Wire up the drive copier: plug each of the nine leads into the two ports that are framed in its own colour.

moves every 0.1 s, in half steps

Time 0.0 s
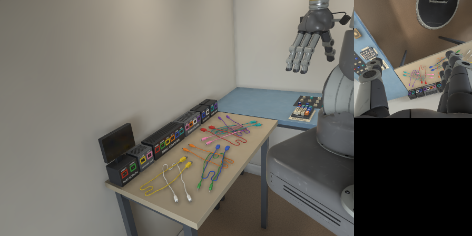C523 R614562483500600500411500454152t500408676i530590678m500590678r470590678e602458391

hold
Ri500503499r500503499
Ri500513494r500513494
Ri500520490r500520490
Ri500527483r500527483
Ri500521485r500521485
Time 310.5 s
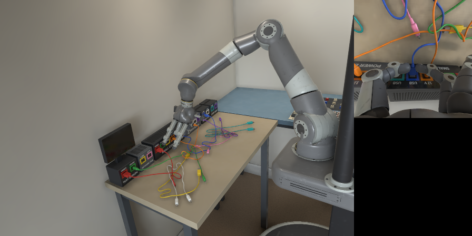C523 R486653540478597505447492416011t500482657i530626656m500516659r470622659e587540518

R493500505
R492502507
R495500506500500500500
hold
hold
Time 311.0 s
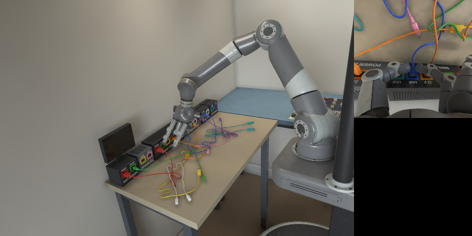C523 R486652541478597504447492415010t500482657i530626656m500516659r470622659e587540519

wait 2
R493502505
R493500505
R493498505
R492498507
R492498507
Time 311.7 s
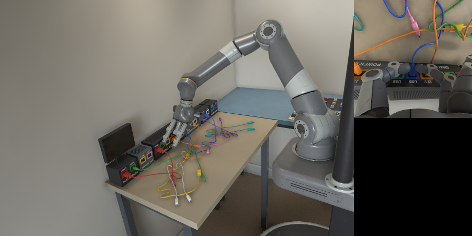C523 R485652541478598504447492416010t500482657i530626656m500516659r470622659e586540519

R493498505
R493498505
hold
hold
hold
hold
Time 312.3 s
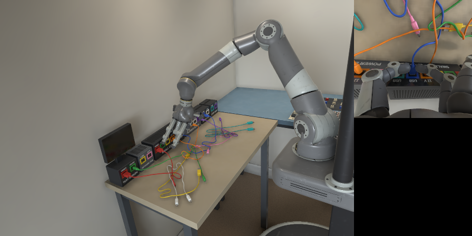C523 R485652541478598504447492416010t500482657i530626656m500516659r470622659e586540519

R493500505500496500500
R493500505500492500500
R492500504500492500500
R492500501500492500500
R492500501502490501500
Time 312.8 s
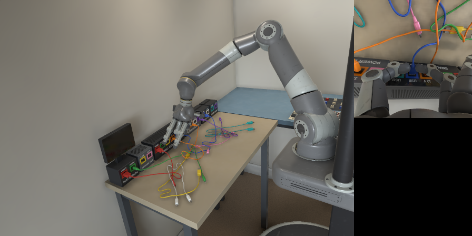C523 R485652541478598503452492413011t500482657i530626656m500516659r470622659e587541520

R492500501502490501500
R490500500500490500500
R488502498500492500500
R488500498500494500500
R489500501
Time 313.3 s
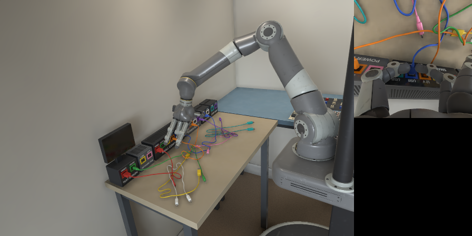C523 R485652541478598502457493410011t500481657i530626656m500515659r470622659e587541521

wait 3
R490500500
R491500498
R493500497
hold
hold
R493500497t500508496i500501499m500488494r500501499
hold
